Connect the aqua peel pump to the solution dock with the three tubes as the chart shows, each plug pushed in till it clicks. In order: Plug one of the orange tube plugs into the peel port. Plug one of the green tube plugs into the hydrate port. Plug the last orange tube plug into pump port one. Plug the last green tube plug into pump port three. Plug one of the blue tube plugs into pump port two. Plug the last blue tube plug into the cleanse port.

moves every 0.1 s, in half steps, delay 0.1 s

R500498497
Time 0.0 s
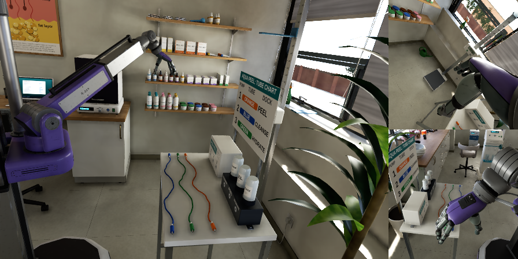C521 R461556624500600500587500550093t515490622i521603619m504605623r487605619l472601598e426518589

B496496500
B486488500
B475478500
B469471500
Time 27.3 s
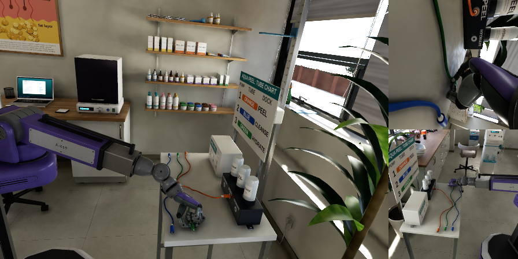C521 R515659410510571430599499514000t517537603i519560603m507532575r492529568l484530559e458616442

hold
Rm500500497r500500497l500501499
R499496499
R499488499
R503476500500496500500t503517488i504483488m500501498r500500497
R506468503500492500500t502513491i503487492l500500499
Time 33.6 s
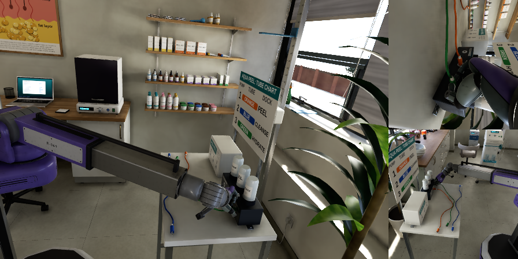C521 R556650429569572506491500600000t521536604i519558602m507532570r492528563l483531556e503609407

hold
hold
R511502503
R507502501t499516491i503487492
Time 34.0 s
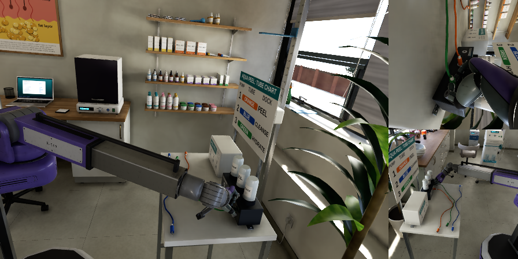C521 R556650429570571506491500600000t522536604i519558602m507532570r492528563l483531556e503609407

R503502500t500506497i501495497l500500501
R500500500t500499500i500501500l500500499
R500500500l501500500
R500500500t500499500l501500500
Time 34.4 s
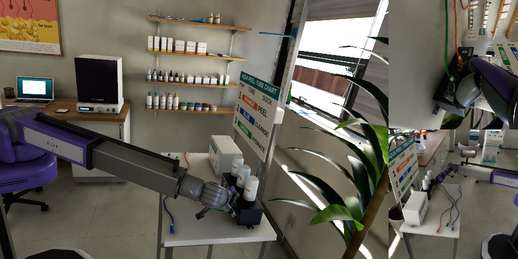C521 R556650429570572506491500600000t522535604i519560603m507532570r492528563l482531556e502609407

Rt500499500i500501500
Rt500497500i500502500
Rt498492500i499507502m500500504r500500503l500500502
Rt497491501i498509502m500501507r500501508l500500509
Rt497495501i499506502m500502509r500501508
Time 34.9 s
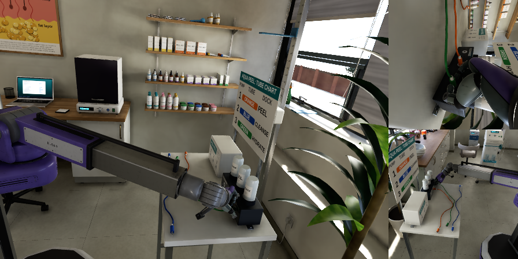C521 R556650429569572506491500600004t521529604i518565604m507532572r492528565l482531557e502609407

Rt498499500m500503509r499504514l500501507
R496496501i500499500r499504511
R493490502t499501499i500499500m500502505r499505511l500502506
R483480503
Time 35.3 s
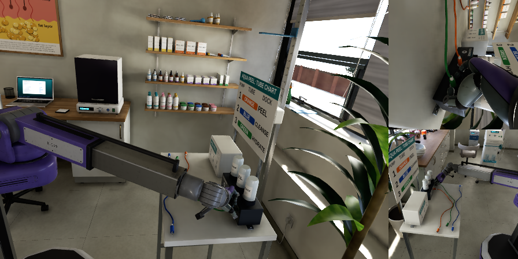C521 R555650429569572506491500600010t518526604i518569605m507535582r491532579l482531565e502609407

R469468506500504503500m499501503r500499499l500501504
R451468516500512508500r500498496l500500502
R436478535499522516500m500501502r500498495
R430490549499530521500
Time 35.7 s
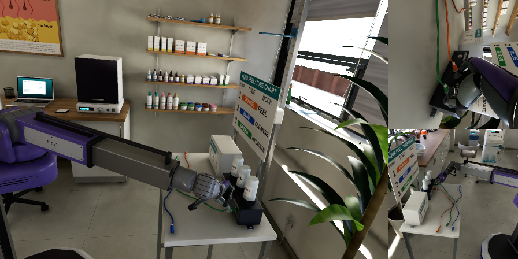C521 R548645431567575502497500600010t518527604i518568605m506536585r491532580l482532570e496604409

R432494556502532524500
R439496563505532524500m500500501
R450496569505532524500
R463498578506532523500
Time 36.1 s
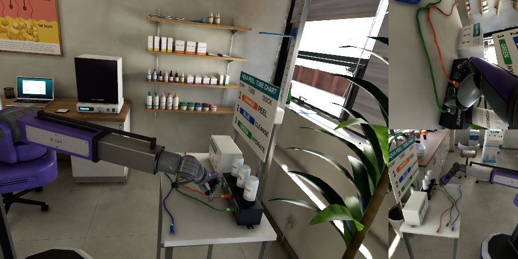C521 R534644443552585490520500598010t518527604i518568605m507536586r491532579l482532570e482599424

R473498585506530523500
R477498589509530522500
R480498589510532521500
R479498588512532520500
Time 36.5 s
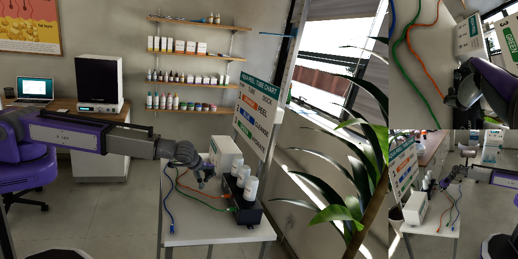C521 R528644461534593484542500591010t518527604i518568605m507536587r491532579l482532570e477596442

R479498588512532520500
R480498589514532520500
R480498589516532518500
R479498588516532518500
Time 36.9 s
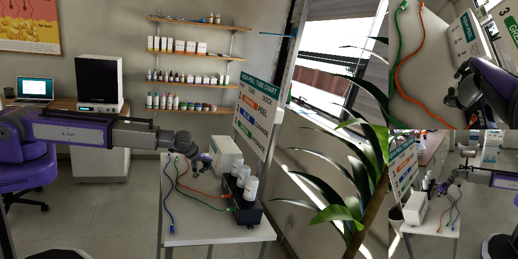C521 R523645479517598486562500579010t518527604i518568605m507536587r491532579l482532570e475595459

R479498585517530517500
R479500585519532515500
R479500585520532514500
R477500587520532514500
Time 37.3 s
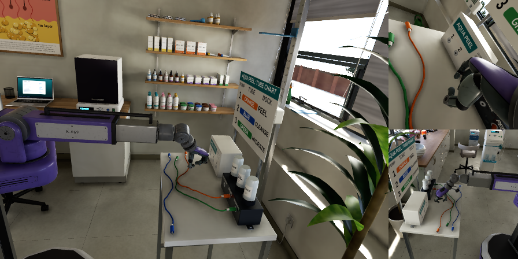C521 R519645497503600496578500562010t518527604i518568605m507536587r491532579l482532570e473594474

R479500585521532512500
R479500585521532512500
R477500584521530510500
R476502582523530508500
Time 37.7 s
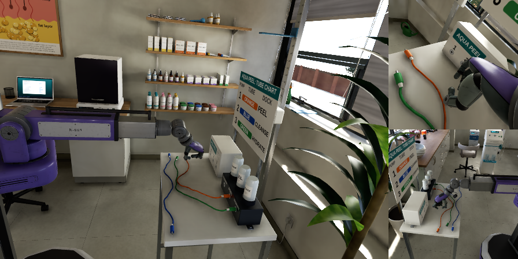C521 R514645516495599511591500543010t518527604i518568605m507536587r491532579l482532570e469595488

R473506582524532507500
R474512581524532507500
R473518577523530505500
R476520565520526503500
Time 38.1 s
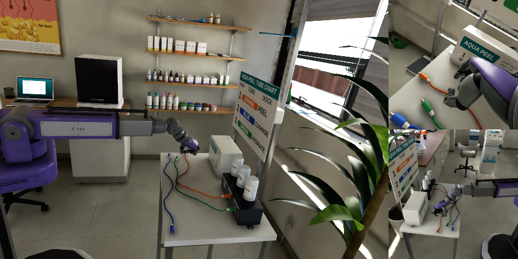C521 R509647534494596528598500521010t518527604i518568605m507536587r491532579l482532570e462598501

R480518550516522501500
R484514534513516501500
R489510523508510500500
R493506513506506500500
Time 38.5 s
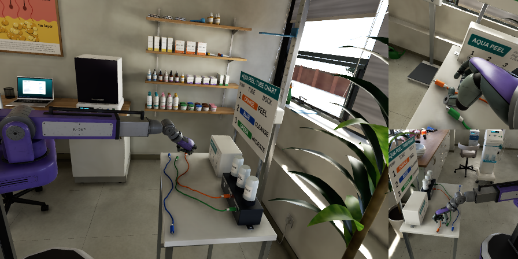C521 R505651545498592539600500507010t518527604i518568605m507536587r491532579l482532570e456603509

hold
hold
R499498499
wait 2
R500504503
R500510511
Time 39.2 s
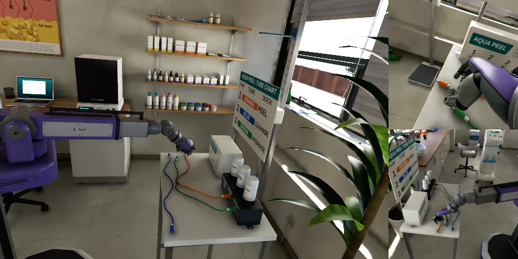C521 R504652546499592540600499505010t518527604i518568605m507536587r491532579l482532570e455605511

R503520523501500501500
R503526528
R505530521
R502526510
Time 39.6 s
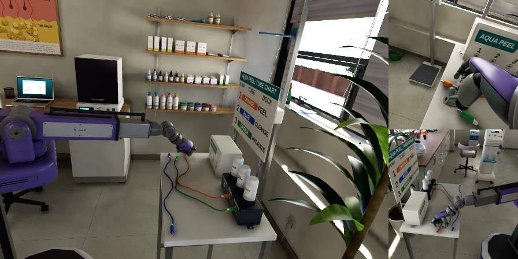C521 R505656550498591541600500505010t518527604i518568605m507536587r491532579l482532570e456608514

R499518501
R499510499
hold
hold
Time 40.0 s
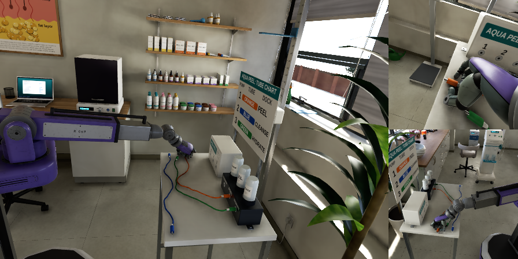C521 R505660552498591541600500505010t518527604i518568605m507536587r491532579l482532570e457612515

R499502499t500502500i500499500
Rt500505500i500496500
hold
Ri500496500
Ri501496500
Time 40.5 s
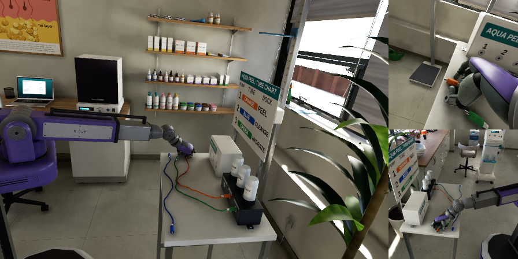C521 R505660552498591541600500505005t518531604i518565604m507536587r491532579l482532570e457612515

Rt500502500i501496500
Ri500496500
Rt499503500i500496499
Rt500501501i499500500
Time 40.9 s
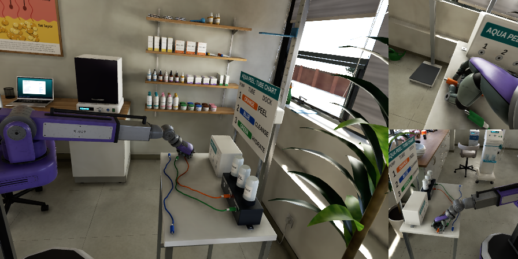C521 R505660552498591541600500505000t518533603i519560604m506536587r491532579l482532570e456612515

Rt500506497i501493496m500499498r500499497l501500499
Rt501514492i503486491m500498496r501499496l501499496
Rt502519488i504481486m500498496l502499496
Rt501515492i503486491m500498496r500499496l502499496
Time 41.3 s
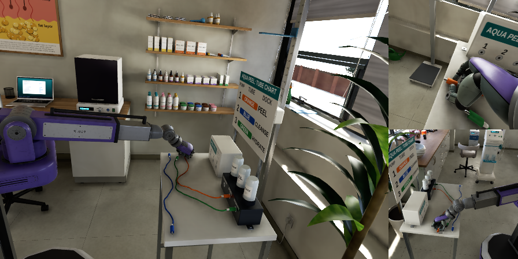C521 R505660552498591541600500505000t518535603i519558603m507535585r491531577l482532568e457612515

Rt501517491i503485491m500498496r500499496l501500496
Rt502519488i503484489m500499496r500499496l501499496
Rt502521486i504482487m500499496r500499496l501499496
Rt502520486m500499496r500499496l501500496
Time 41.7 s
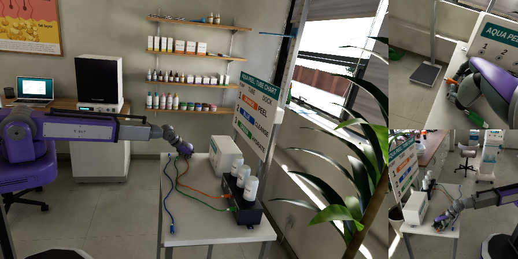C521 R505660552498591541600500505000t518536604i519558603m507533580r492530573l484531563e457612515

Rm500499496r500499496l500500497
Rm500499496r500499496
Rm500499496r500499496l500500498
hold
Rt502520485m500500497r500500496l500501499
R499498499
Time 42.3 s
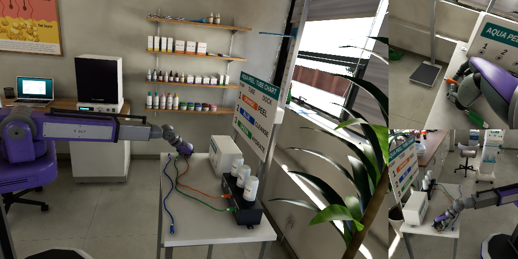C521 R505660552498591541600500505000t518536604i519558603m507531572r492528566l484530557e456612515

R499492499
R501482499t502518487i504483489m500501498r500501497
R504470496500504500500t501514490i502487492m500500498r500500497l500500499
R506468491500512500500t501509493i502492496
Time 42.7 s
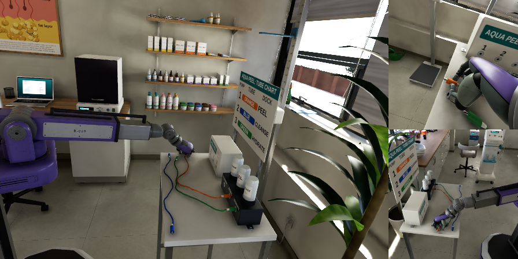C521 R506658552498591541600500505000t518536604i519558604m507532570r492529564l483531556e456611515

R507474490500526500500l501500500
R510484490500536500500i500491495l501500501
R511486489500540500500t500510492i500489493
R513488487500540500500t501512491i501487492m500501501r500501500
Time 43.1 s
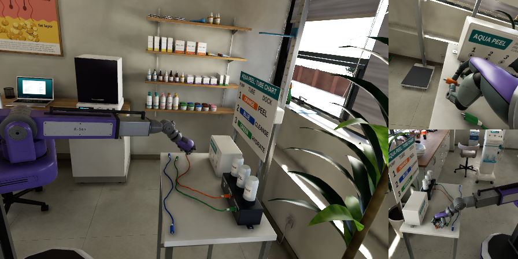C521 R507654550504591541599500489000t518536604i520559604m507532569r492528563l483531555e455607518

R513488487499540499500t501514490i503486491l500500502
R514488486499540499500t502516489i504484489
R514488486499540499500t502518487i504482487
R513490487500540500500t502520485i504481485
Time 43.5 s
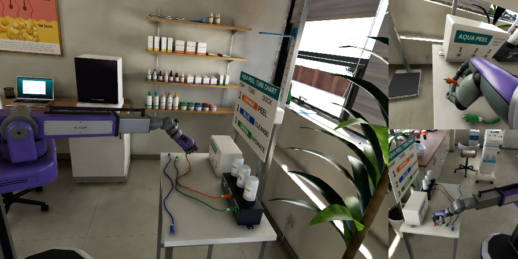C521 R511652548516591538592500461000t518536604i519558604m507533570r492529564l483531556e454605524

R513492487499540501500i504481486
R514494486499540501500
R514494486499538499500
R514496486499538499500t502518486i504483488l501500500
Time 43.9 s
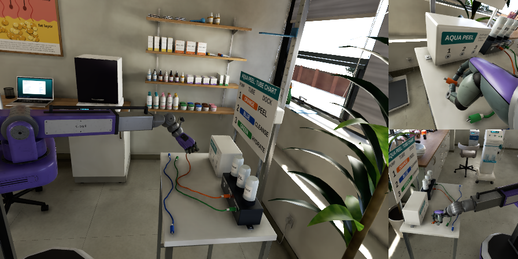C521 R514650544526591531575501434000t518536604i519558604m507533570r492529564l483531557e456603530

R514498486500540500500t502516488i503485490
R515498487499540501500t501517487i503484489
R515498487499538501500t501516488i503485490
R515500487499538501500t500513490i502488492m500500499
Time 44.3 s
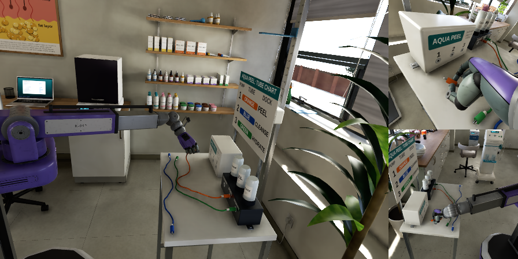C521 R518650542534592522554500416000t519537604i519558604m507533570r493529564l483531556e461603537

R514502486500540500500i502488493
R515502487500540500500t500509493i500491495
R515502487499538501500t501510492i500490494
R521502490499532501500t501509493i502490495
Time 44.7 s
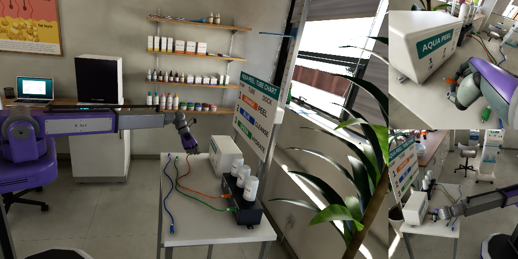C521 R521651539538592511528500404000t518537604i519559604m507533570r493529564l483531556e469604544

R528504494500522500500
R530504498500510500500i499490494
R523502500
R514500500
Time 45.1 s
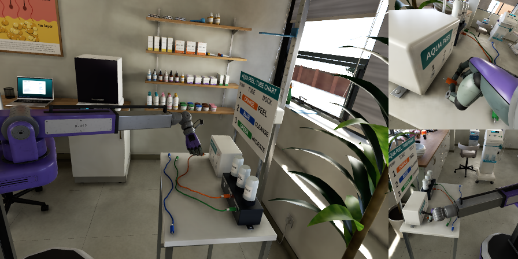C521 R527652538539592506514500401000t519536604i519559605m507533570r493529564l483531556e478605548

hold
R501498499
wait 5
R499498496
hold
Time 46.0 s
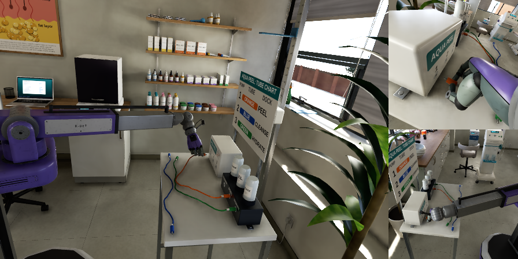C521 R528652538539592506515500401000t519536604i519559605m507533570r493529564l483531556e480605548

hold
hold
R504496499500498503500
R511496500500494506500
R520494500500492506500
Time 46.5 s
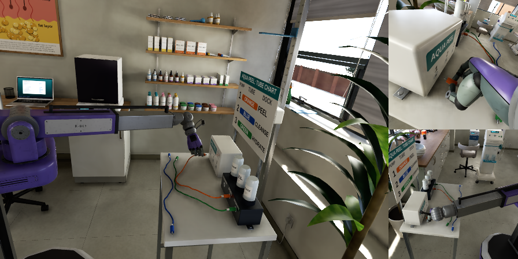C521 R528652538538592506515500401000t519536604i519559605m507533570r493529564l483531556e480605548

R523494500500490506500
R520496500499494504500
R513498501
R510500501
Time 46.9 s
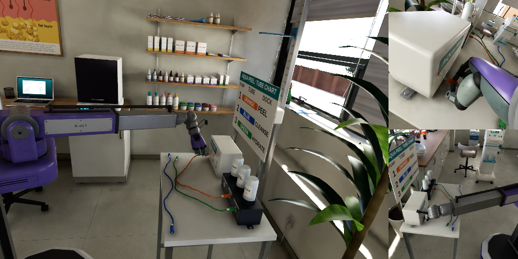C521 R533651538534594508521500402000t519536604i519559605m507533570r493529564l483531556e485604548

R508498500t500510493i503489493
R508498500
R508500500t500512492i501487492r499500499
R510500504t502514491i497486491
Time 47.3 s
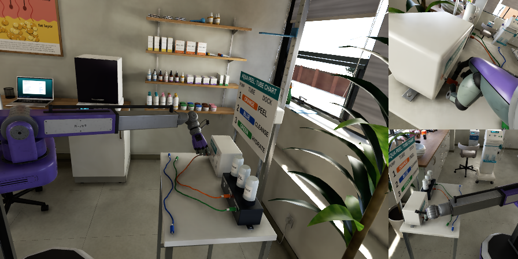C521 R534651538534594507521500402000t517537603i524558604m507533570r493529564l483531556e487604548

R510500504t503516489i497485490
R510502504t505517487i500483488
R511502503t506519485i503482487
R513500501
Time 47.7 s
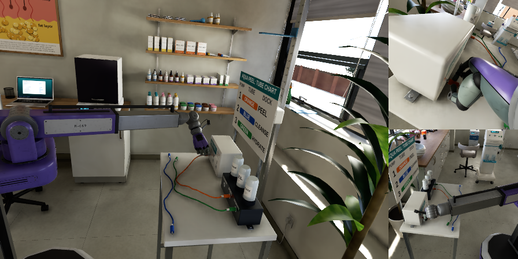C521 R536651539534594507521500402000t515537604i520558603m507533570r492529564l483531556e488604548

R513500501t506520484i504482488
R514502500
R514502500
R511502500
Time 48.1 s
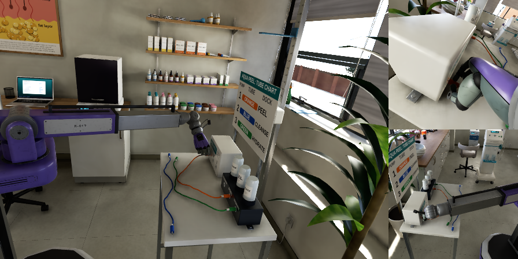C521 R537651539534594507521500402000t516537604i519558603m507532570r492529564l483531556e489604549

R511502500
hold
hold
R508504500
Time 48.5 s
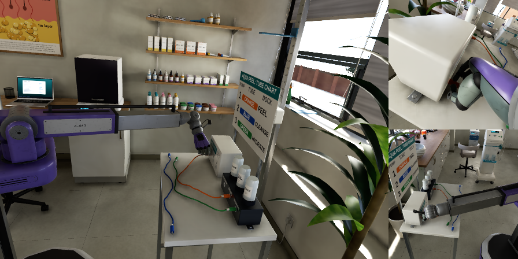C521 R537651539534594507521500402000t516537604i519558603m507532570r492529564l483531556e490604549

R504504499t505516488i503486492
R500502497t502506497i501495498
R496502496t500499500i500501500r500500499l500500499
R496502496r500500499l500500499
Rr500500501l500500501
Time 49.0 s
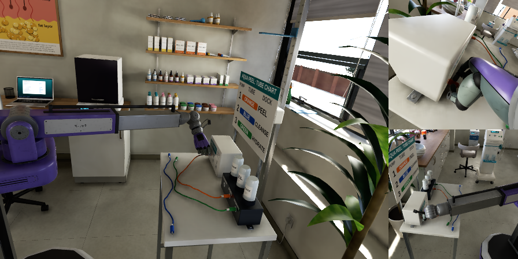C521 R537651539534594507521500402000t516536605i519558604m507532570r492529564l483531556e489604549

Rt499499500i499501501r500500501l500500501
Rt499496501i499503501
Rt499492500i499508501m500500504r500500503l500500502
Rt500490500i499511501m500501507r499501506l501499506
Rt502494500i499507501m500502512l500500510
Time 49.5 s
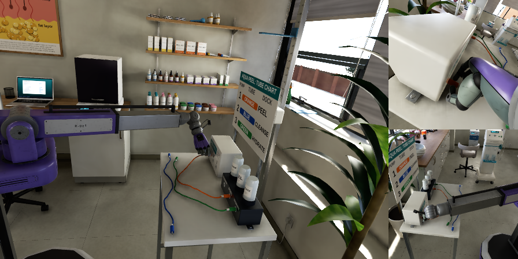C521 R536652539534594507521500402001t516532605i518563604m507533570r492529565l482531557e489604549

Rt502499499i500502500m499502511l500501509
R497492497i500499500m499503508r500501503
R494486497m500501503r500501503l500502505
R490476496m500501503r500501503l501501504
